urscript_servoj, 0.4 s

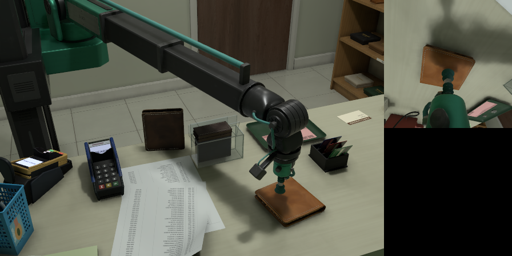R joints 70 88 288 285 0 -88 70, 405 -991 55, 0 0 -100, -64 77 0, 40. Torso joints 581. Camera -2 -1644 696, 25 81 -53, 95 -31 -3
servoj([1.2272, 1.5402, 0.288, 0.285, 0.0045, -1.5412, 1.2231])
rq_move(0)
set_torso([0.581])

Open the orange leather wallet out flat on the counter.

servoj([1.2283, 1.5140, 0.288, 0.285, 0.0045, -1.5152, 1.2219])
rq_move(255)
